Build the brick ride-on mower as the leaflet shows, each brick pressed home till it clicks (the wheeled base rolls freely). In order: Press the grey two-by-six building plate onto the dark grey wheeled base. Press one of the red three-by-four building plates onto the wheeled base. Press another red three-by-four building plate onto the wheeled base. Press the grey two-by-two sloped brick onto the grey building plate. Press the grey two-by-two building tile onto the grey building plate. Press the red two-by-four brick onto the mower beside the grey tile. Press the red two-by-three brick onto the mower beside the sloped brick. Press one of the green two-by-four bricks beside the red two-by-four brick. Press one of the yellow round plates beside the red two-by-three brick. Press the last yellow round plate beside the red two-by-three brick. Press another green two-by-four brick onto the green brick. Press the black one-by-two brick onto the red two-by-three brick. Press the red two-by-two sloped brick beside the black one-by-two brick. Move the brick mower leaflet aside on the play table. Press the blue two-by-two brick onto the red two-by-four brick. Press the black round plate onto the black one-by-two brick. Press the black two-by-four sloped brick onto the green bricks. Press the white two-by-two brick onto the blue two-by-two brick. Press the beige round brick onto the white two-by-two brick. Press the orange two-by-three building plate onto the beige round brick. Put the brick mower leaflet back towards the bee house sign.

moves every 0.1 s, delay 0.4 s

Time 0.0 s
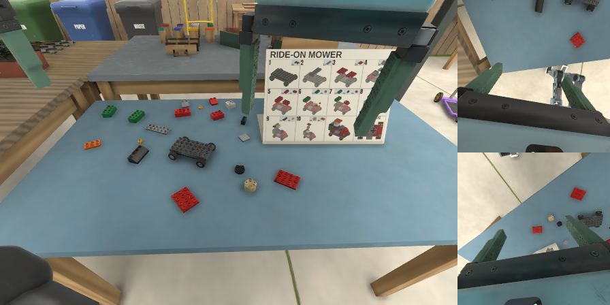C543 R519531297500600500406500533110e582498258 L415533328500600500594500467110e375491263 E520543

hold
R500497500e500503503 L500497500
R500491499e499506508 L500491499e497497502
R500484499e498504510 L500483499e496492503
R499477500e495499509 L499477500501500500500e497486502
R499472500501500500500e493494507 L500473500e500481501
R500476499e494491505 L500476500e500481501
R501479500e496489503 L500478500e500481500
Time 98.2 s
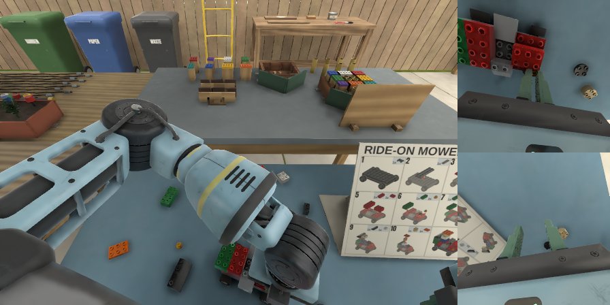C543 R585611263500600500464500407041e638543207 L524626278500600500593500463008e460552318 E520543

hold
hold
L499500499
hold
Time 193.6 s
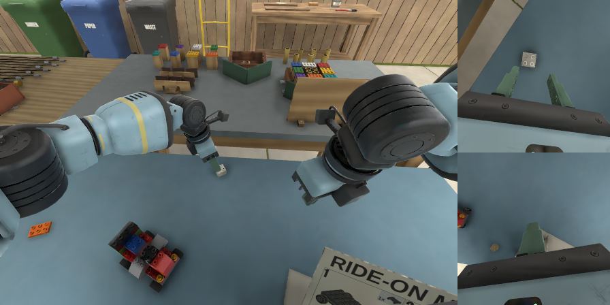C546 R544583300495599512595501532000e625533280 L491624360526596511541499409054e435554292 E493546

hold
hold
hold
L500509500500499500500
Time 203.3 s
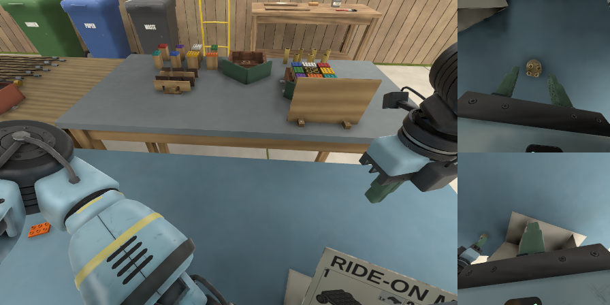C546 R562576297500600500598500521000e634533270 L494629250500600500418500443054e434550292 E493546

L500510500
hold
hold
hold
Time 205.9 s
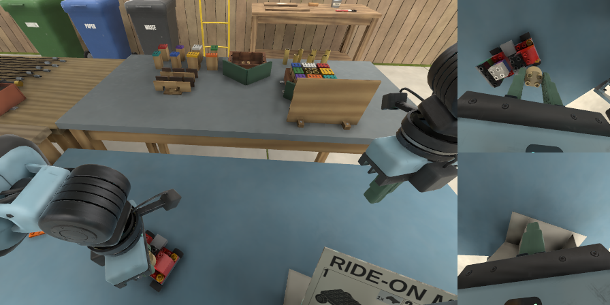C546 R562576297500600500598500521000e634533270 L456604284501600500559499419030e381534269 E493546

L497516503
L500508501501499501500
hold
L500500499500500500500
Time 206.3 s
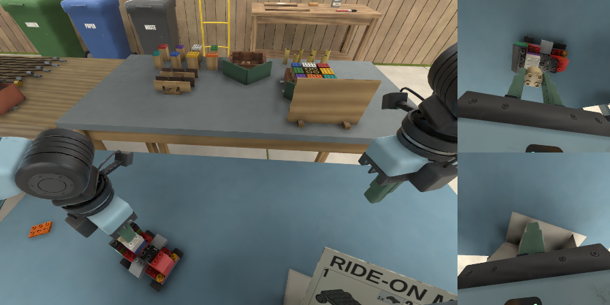C546 R562576297500600500598500521000e634533270 L444606294501600500588499452030e375536263 E493546

hold
L500502500
L501507500
L501510500
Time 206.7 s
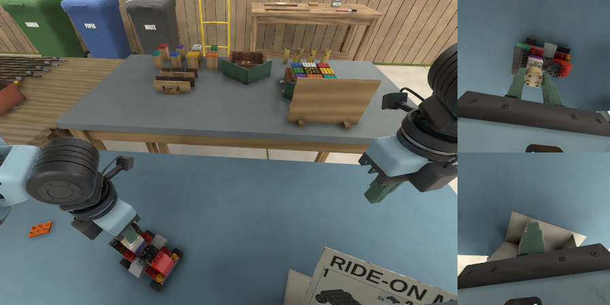C546 R562576297500600500598500521000e634533270 L444608294500600500589500453030e375537263 E493546

L500509500
L500506501
L500504501
L500503500
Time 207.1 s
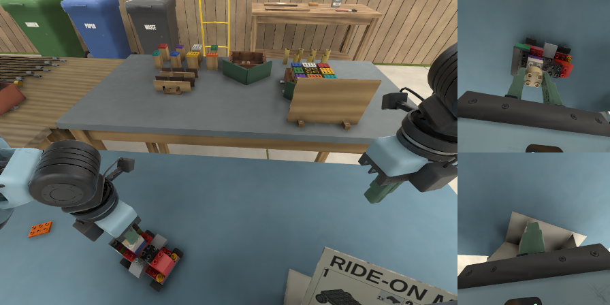C546 R562576297500600500598500521000e634533270 L444611294500600500588500453030e375538263 E493546

L501502501
L501501502
hold
L500501501
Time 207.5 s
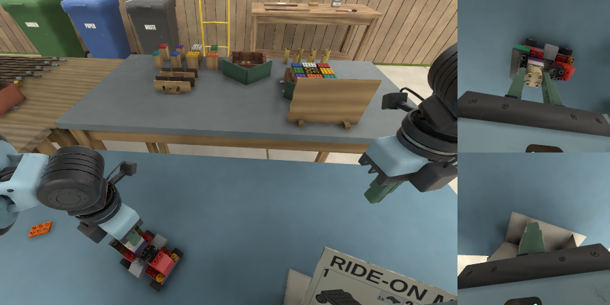C546 R562576297500600500598500521000e634533270 L444613294500600500588500453030e376539264 E493546

L500502500
L500503500
L500506500
L500508500
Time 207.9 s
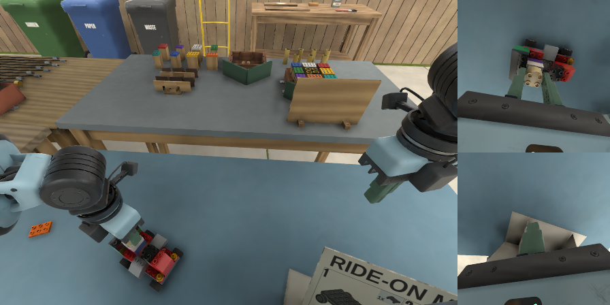C546 R562576297500600500598500521000e634533270 L445613294500600500588500453030e376540264 E493546

L500509500
L500508500
hold
L499506500
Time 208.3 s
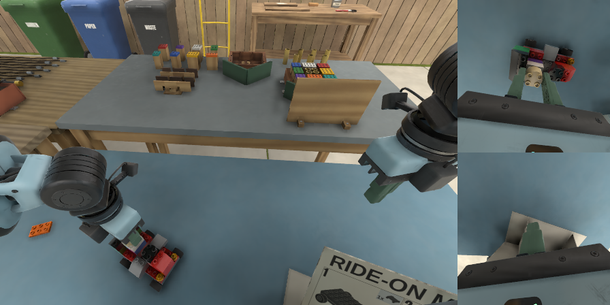C546 R562576297500600500598500521000e634533270 L445614294500600500588500453030e376540264 E493546

L499502500
L499501500
L499500500
hold
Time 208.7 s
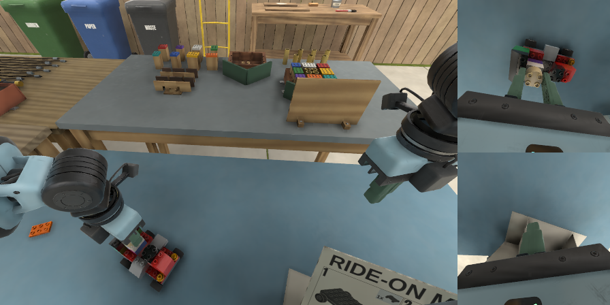C546 R562576297500600500598500521000e634533270 L445614294500600500588500453030e376540264 E493546

L500500500
hold
L500500500500500500540
hold
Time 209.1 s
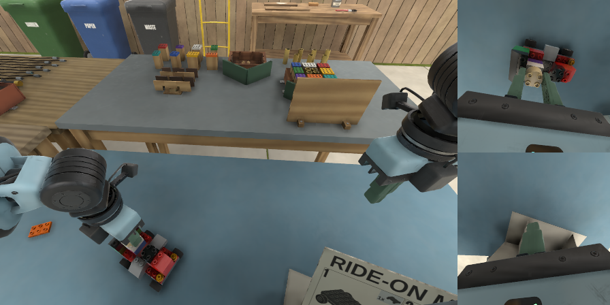C546 R562576297500600500598500521000e634533270 L444614294500600500588500453030e376540264 E493546

hold
hold
hold
hold
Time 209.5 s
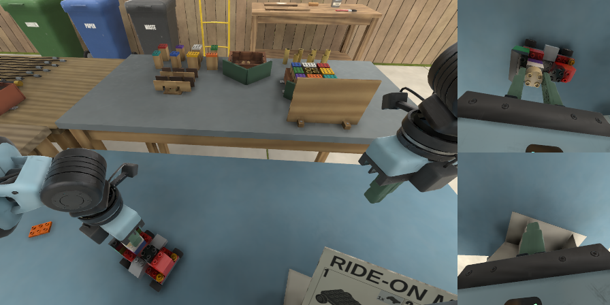C546 R562576297500600500598500521000e634533270 L444614294500600500588500453051e376540264 E493546

L500496500
L500487500e498490498
L494476501500499500500
L484467503500496500500
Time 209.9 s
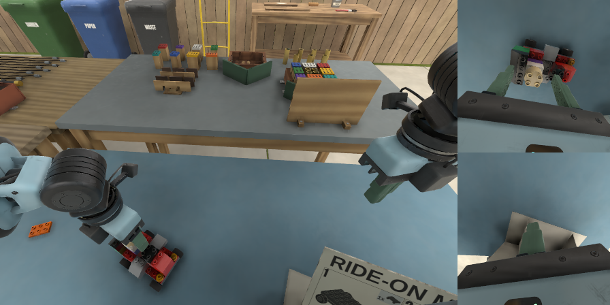C546 R562576297500600500598500521000e634533270 L444614294500600500588500453070e376540264 E493546

L469474506500490500500
L453493510500485500500
L442509512499482500500e477506464
L438516512499481500500e479508464
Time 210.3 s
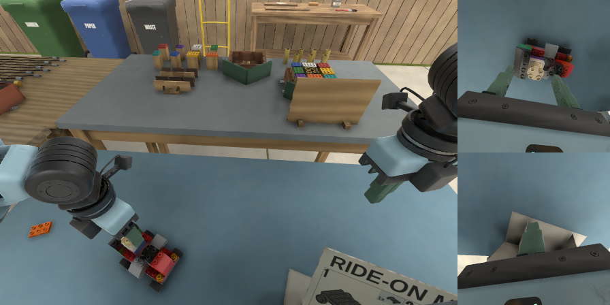C546 R562576297500600500598500521000e634533270 L440603295500600501590500457070e373535260 E493546

L438517513500482500500e484509469
L439517512500482500500e487510472
L439515513501481500500e491506478
L439517513500481501500
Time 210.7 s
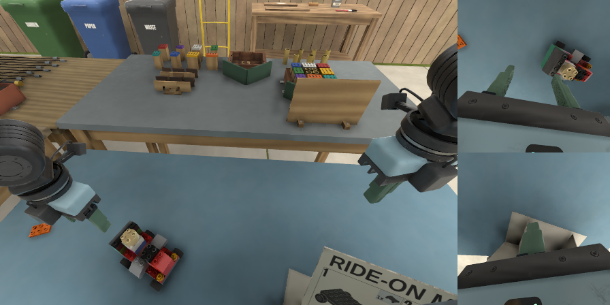C546 R562577297500600500598500521000e634533270 L418606300500600500598500480070e364537246 E493546

L439518513500481501500
L440518513500482500500
L449523510500485500500
L463531508501489501500
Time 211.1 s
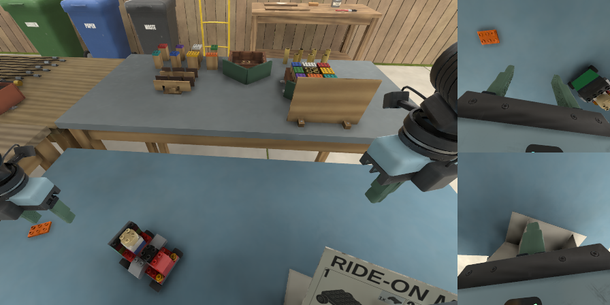C546 R562576297500600500598500521000e634533270 L388613305500600500599500511070e360540236 E493546

L479533505501493501500
L492527503e503506508
L499517501e503501508
Le501500503
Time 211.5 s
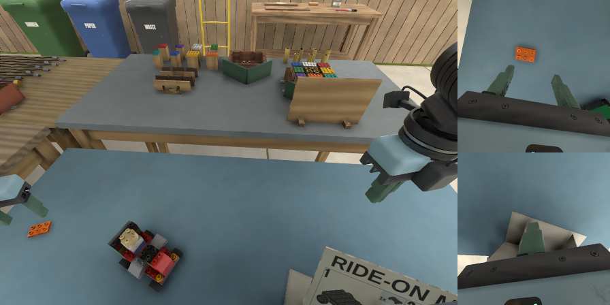C546 R562576297500600500598500521000e634533270 L368624309500600500595500531070e360544235 E493546

L500502499
hold
L500499501
L500505500
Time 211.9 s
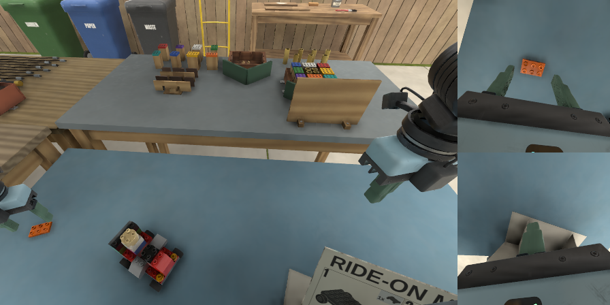C546 R562576297500600500598500521000e634533270 L367631309500600500595500532070e361546238 E493546

L499513500
L498518499
L499518499
L500514500
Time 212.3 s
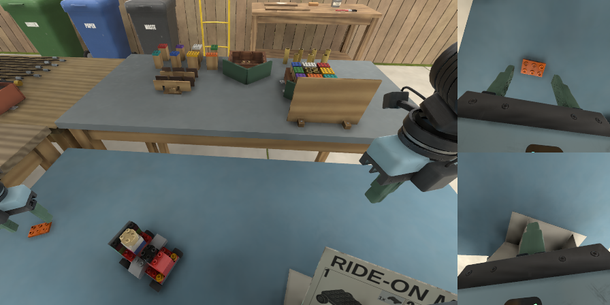C546 R562576297500600500598500521000e634533270 L367631309500600500595500532070e361546238 E493546

hold
hold
hold
L500500500500500500460
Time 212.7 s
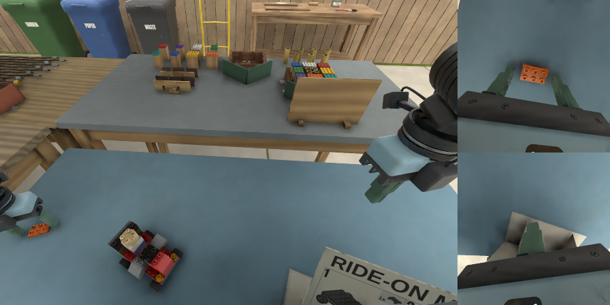C546 R562576297500600500598500521000e634533270 L366639309500600500595500532070e361549240 E493546

L500500500500500500460
L500500500500500500460
L500500500500500500460
L500500500500500500490
L500500500500500500490
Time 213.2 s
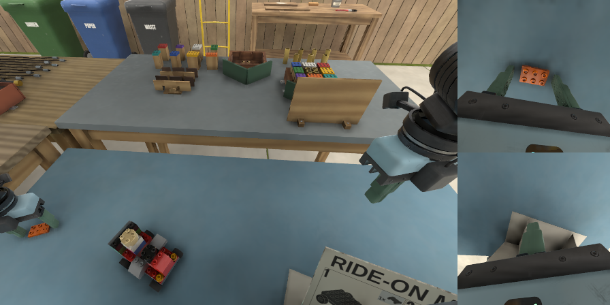C546 R562576297500600500598500521000e634533270 L366639309500600500595500532054e361549240 E493546

L500499500500500500490
L501491500
L503482499
L512470497500504500500
L524462495499508500500
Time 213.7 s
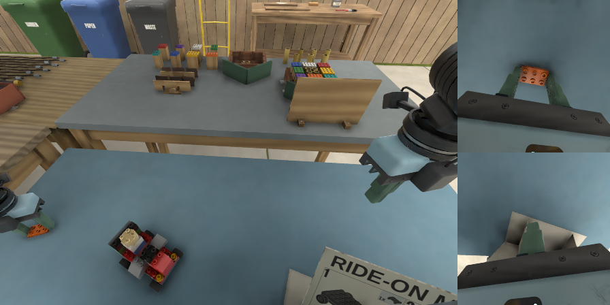C546 R562576297500600500598500521000e634533270 L366638309500600500595500532047e361549240 E493546

L540465492499512500500e497487492
L553473489500515500500e499489498
L558477487500517500500e501491503
L559477487499517500500e503491509
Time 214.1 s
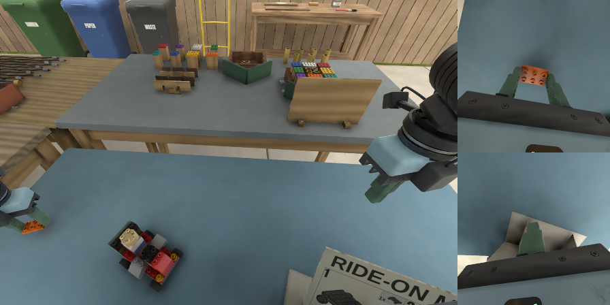C546 R562576297500600500598500521000e634533270 L374625308500600500597500525047e360545236 E493546

L560477488499517500500
L560478488499518500500
L559478488500518499500
L559478487500517499500
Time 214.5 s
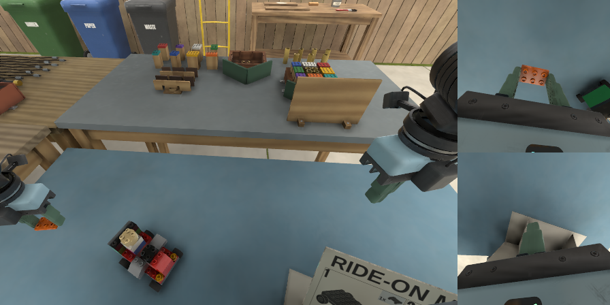C546 R562576297500600500598500521000e634533270 L396615303499600501600500503047e360541237 E493546

L559478487499517500500e518485533
L558480488499517500500e523484536
L551492490500515500500e524491534
L541506492500512499500e522500529
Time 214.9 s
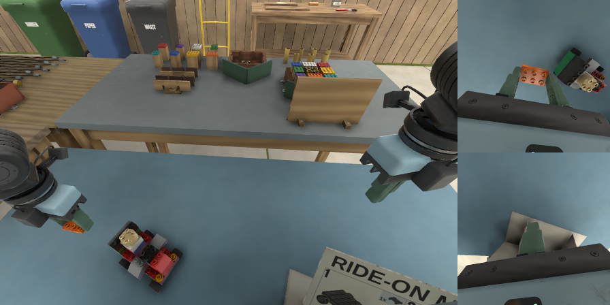C546 R562575297500600500598500521000e634533270 L425604297500600501596500474047e365537247 E493546

L524515495499507499500e513506518
L508516498500503499500e507508508
L501511500
hold
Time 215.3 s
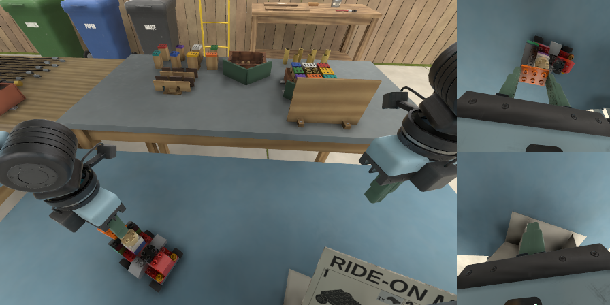C546 R562576297500600500598500521000e634533270 L445603293500600500589500454047e375533262 E493546

hold
hold
L500503500
L500506499
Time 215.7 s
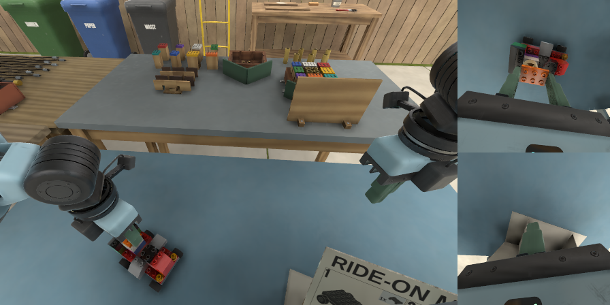C546 R562576297500600500598500521000e634533270 L446606293500600500588500453047e376535264 E493546

L500506499
L500504500
L500502501
L501501502
L501501502
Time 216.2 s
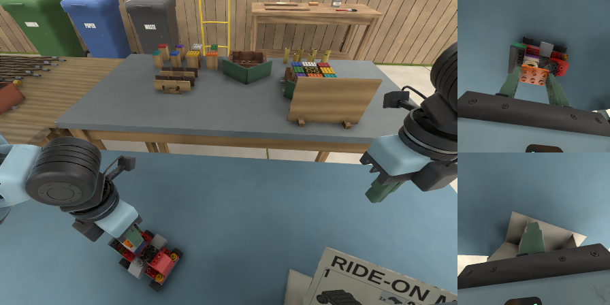C546 R562576297500600500598500521000e634533270 L446608293500600500588500453047e376536264 E493546

hold
L500501501
L500502500
L499504500
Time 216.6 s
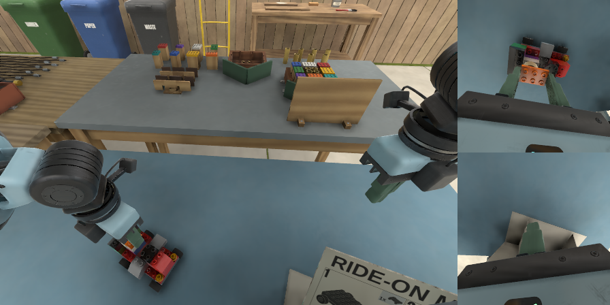C546 R562576297500600500598500521000e634533270 L446609293500600500588500453047e376537264 E493546

L499507500
L500508500
L500509500
hold
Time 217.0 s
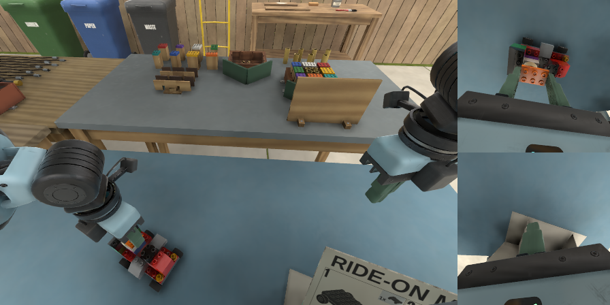C546 R562576297500600500598500521000e634533270 L446609293500600500588500453047e376537264 E493546

hold
L499504500
L499501500
L500500500
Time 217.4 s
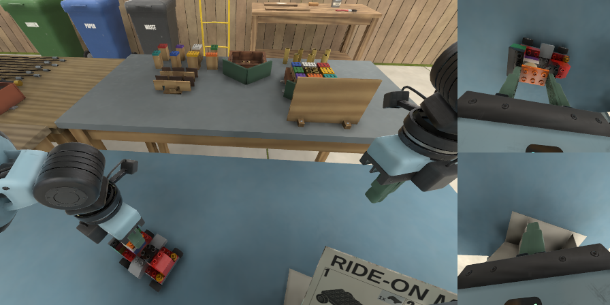C546 R562576297500600500598500521000e634533270 L446610293500600501588500453047e376537265 E493546

hold
hold
hold
hold
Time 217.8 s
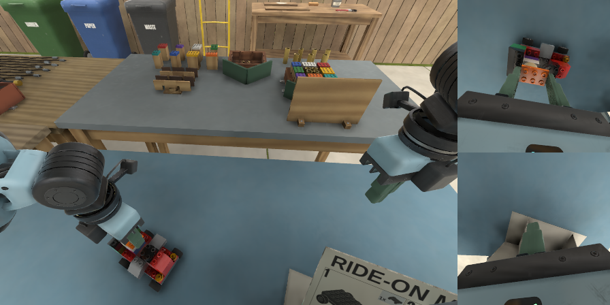C546 R562576297500600500598500521000e634533270 L446610293500600500588500453047e376537264 E493546

R500500500500500500535 L500500500500500500514
hold
hold
hold
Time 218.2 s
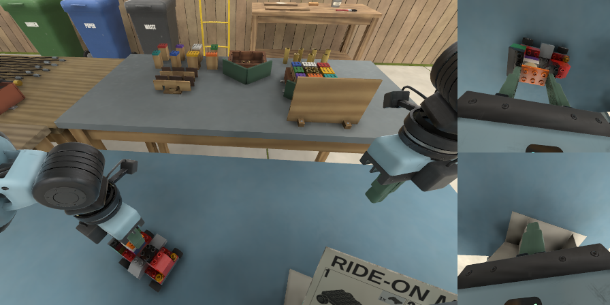C546 R562576297500600500598500521000e634533270 L446610293500600500588500453047e376537264 E493546

hold
hold
hold
R499495500 L500495500
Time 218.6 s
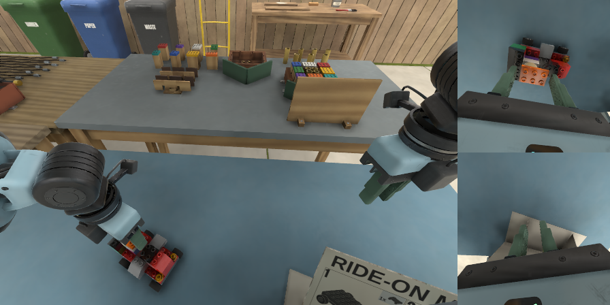C546 R562576297500600500598500521035e634533270 L446610293500600500588500453061e376537264 E493546

R497486500 L500487500
R494470499 L506477498500501497500
R492454498e490478509 L516468496502504493500e498485497
R490444497e486471510 L533471492503509486500e499491498
R489442497e484470511 L552484487504515477500e499506502
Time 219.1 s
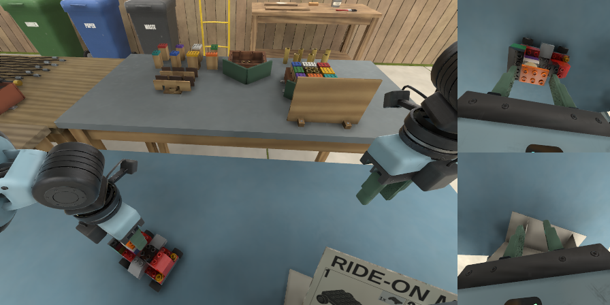C546 R562574297500600500598500521035e633532270 L446608293500600500588500453061e376536264 E493546

R491452498e485476509 L564495483504519472500e502519506
R494468499 L566497482503521470500e507524509
R497483499 L567497481502523470500e511529513
R499494500 L566496480501525470500e516535516
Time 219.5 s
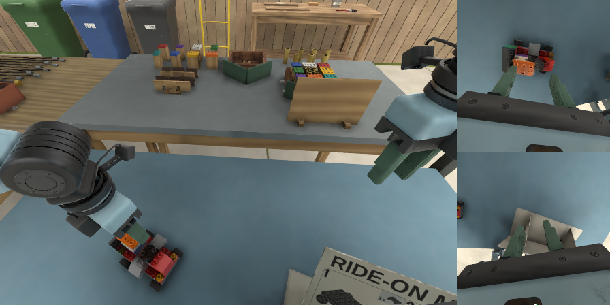C546 R558554296500600501598500521035e628522275 L457597291516599503582488445061e376535263 E493546

L565495479499526470500e523541519
L564495479498527471500e533547521
L561495478497528472500e540553519
L556495479497528475500e547554516
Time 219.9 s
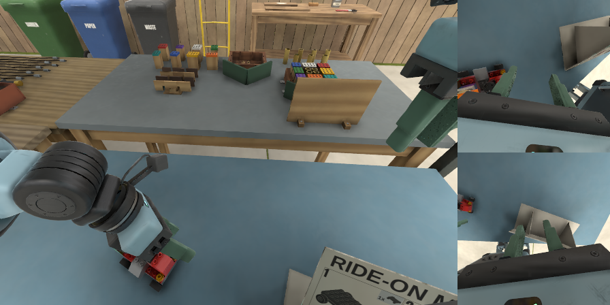C546 R556541295500600500598500521035e625517276 L485596283556583494549462422061e381546269 E493546

L544496483497522480500e544545511
L529498488498515486500e532530505
L514499494499508492500e518516502
L505499498500503497500e507506501
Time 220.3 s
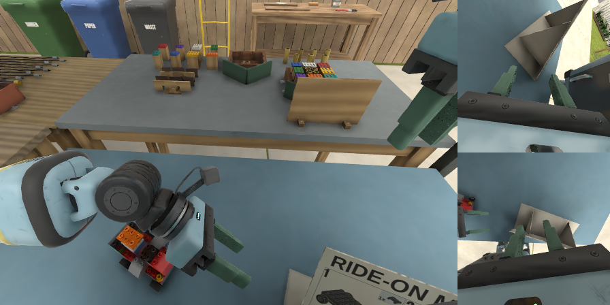C546 R556542296500600500598500521035e625517276 L512593273576554464495449414061e398567278 E493546

hold
R500499500
hold
L502502498
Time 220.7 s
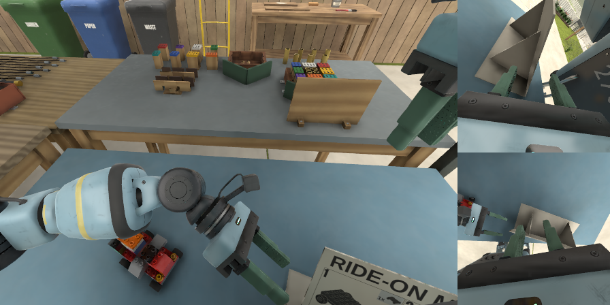C546 R556541296500600500598500521035e624517276 L523592269575539447469450419061e407576279 E493546

L507504495
L513507491
L516509488
L518510487
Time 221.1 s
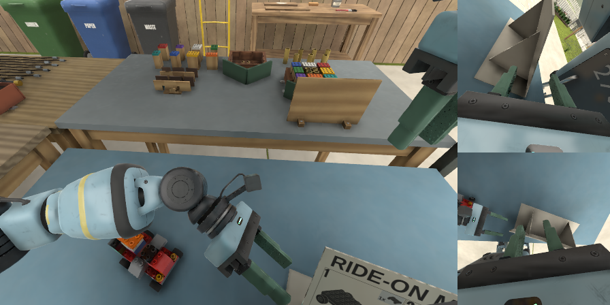C546 R556541296500600500598500521035e624517276 L524592269575539447469450419061e407576279 E493546

L519510486
L517509488
L514507491
L508504495
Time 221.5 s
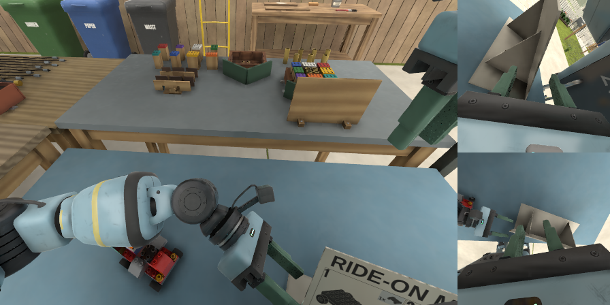C546 R556541296500600500598500521035e624517276 L530596264575539447469450419061e412578280 E493546

L503502498
hold
L500500500
L500500500500499500460
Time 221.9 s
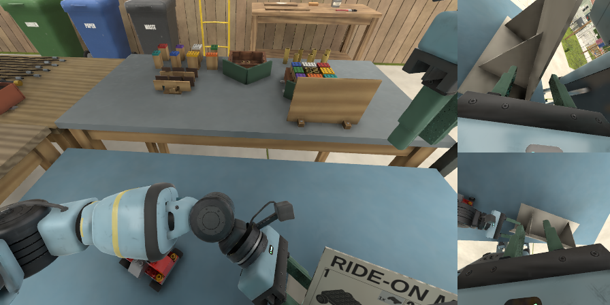C546 R556541296500600500598500521035e624517276 L536599260575539447469450419061e418580281 E493546

L500500500500500500460
L500500500500500500460
L500500500500500500463
hold
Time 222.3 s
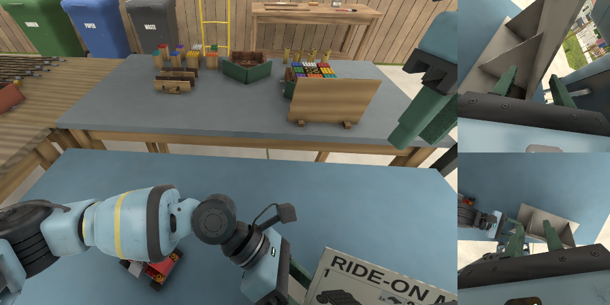C546 R556541296500600500598500521035e624517276 L536599260576539448470450419051e418580281 E493546

hold
hold
L500495501e499491504
L500486501
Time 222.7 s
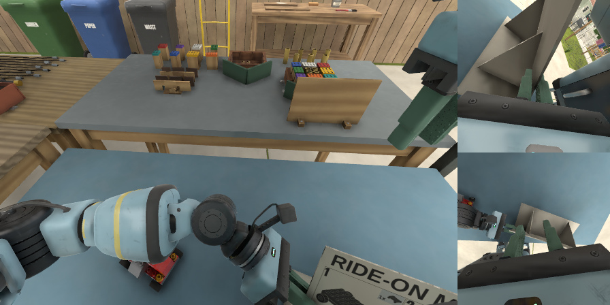C546 R556541296500600500598500521035e624517276 L536599260576539447469450419003e418580281 E493546

L499475507501498501500
L497468517500498499500
L493473532499496497500
L490486547499494497500e489498497
